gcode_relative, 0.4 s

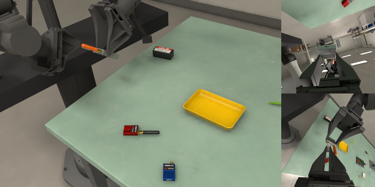R 378 -97 228, 6 75 -66, 77 39 51, 8. L 396 -35 185, 16 -92 -36, 98 9 20, 45. Camera 957 -336 566, -61 44 -66, 64 76 -9

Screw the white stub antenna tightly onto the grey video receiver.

T1 G91 G1 X1.3 Y0.4 Z0.3 A-6.5 B32.4 C-31.4 S0.0
T2 G91 G1 X0.0 Y0.0 Z0.0 A0.1 B0.0 C0.1 S35.0
